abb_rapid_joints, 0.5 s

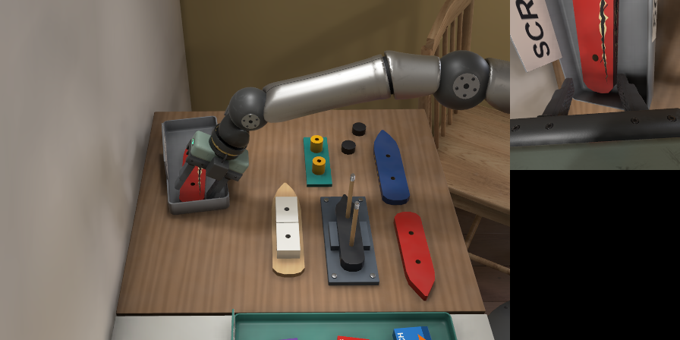R joints 11 77 24 31 -24 44 -91, 883 -57 39, 51 2 -86, -86 -4 -51, 58. Torso joints 467. Base. Camera 743 828 929, 2 -72 -69, -100 -1 -2
MoveAbsJ [11.1,76.5,24.4,31.3,-23.9,44.4,-91.3], vmax, fine, tool0;
g_MoveTo 58.0;
Set_torso [467.1];
Set_base [0.0,0.0,0.0];

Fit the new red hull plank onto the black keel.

MoveAbsJ [12.9,59.8,19.7,53.6,-18.9,42.7,-64.3], vmax, fine, tool0;
Set_base [-0.2,0.0,0.0];
